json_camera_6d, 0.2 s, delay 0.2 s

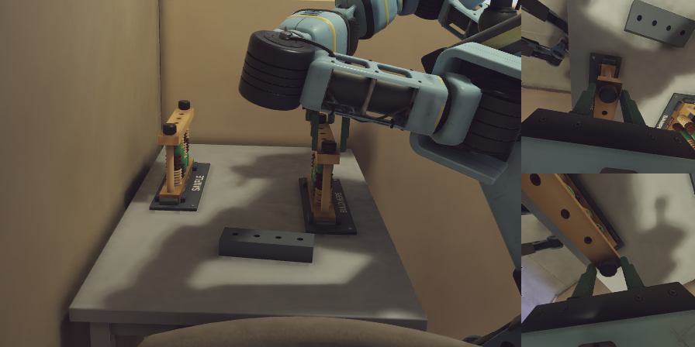R 139 -133 1475, -3 95 31, -90 -16 40, 44. L 134 -57 1243, -3 95 31, -100 -6 8, 44. Base. Camera 504, 3 -95 -31
{"right": {"position": [0.139, -0.133, 1.475], "rotation": [-0.426, 0.272, -0.863, -0.904, -0.157, 0.397], "gripper": 0.044}, "left": {"position": [0.134, -0.057, 1.243], "rotation": [-0.095, 0.309, -0.946, -0.995, -0.056, 0.082], "gripper": 0.044}, "base": [0.000, 0.000, 0.000]}

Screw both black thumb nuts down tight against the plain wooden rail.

{"right": {"position": [0.139, -0.143, 1.472], "rotation": [-0.427, 0.272, -0.862, -0.904, -0.158, 0.398], "gripper": 0.080}, "left": {"position": [0.135, -0.067, 1.240], "rotation": [-0.104, 0.308, -0.946, -0.994, -0.058, 0.090], "gripper": 0.080}, "base": [0.000, 0.000, 0.000]}
